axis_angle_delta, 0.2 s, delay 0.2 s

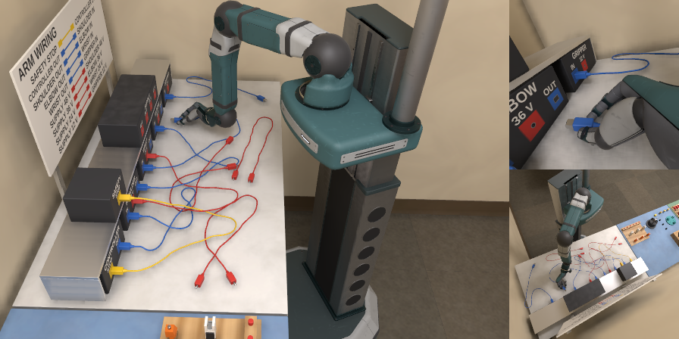R 326 -529 811, 76 -35 -56, -42 -91 0, 5, tips 17 32 125, 16 60 125, 6 43 69. Base. Camera 600 879 1814, -28 -69 -66, -93 37 1

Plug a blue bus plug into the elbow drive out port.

position: -0.3 -0.5 0.7; rotation: -0.88 0.47 -0.04 0.5; gripper: 0.0; thumb: 0.0 2.4 -0.9; index: 0.3 -2.1 -0.8; middle: 0.0 0.1 -0.1
base: 0.0 0.0 0.0
